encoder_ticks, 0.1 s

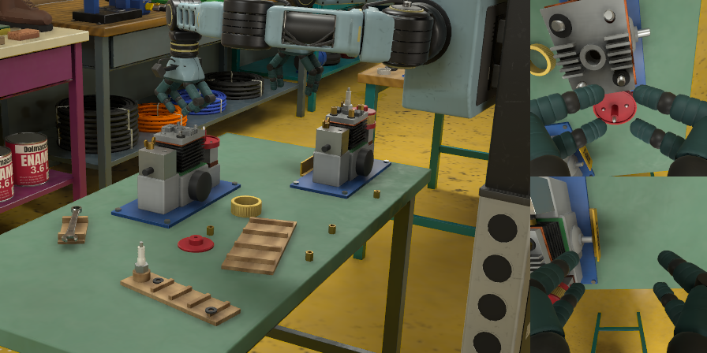R joints 94 36 -93 96 92 -89 56, 491 -127 208, 0 -1 -100, 100 7 0, 75, tips 19 -45 131, 19 46 131, -19 46 131, -19 -45 131. L joints 93 29 -98 66 -85 85 30, 587 187 180, 0 0 -100, 99 -11 0, 22, tips 19 19 109, 19 -19 109, -19 -19 109, -19 19 109. Torso joints 710. Base. Camera -489 1617 648, 49 -81 -32, -85 -53 3
3114,2455,995,3137,3098,1030,2680,75,19,-45,131,19,46,131,-19,46,131,-19,-45,131,3105,2382,932,2804,1080,3011,2394,22,19,19,109,19,-19,109,-19,-19,109,-19,19,109,710,0,0,2048

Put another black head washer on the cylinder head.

3114,2455,995,3138,3099,1030,2681,74,19,-45,131,19,46,131,-19,46,131,-19,-46,131,3126,2487,921,2919,1081,3013,2323,23,19,20,109,19,-20,109,-19,-20,109,-19,20,109,709,0,0,2048
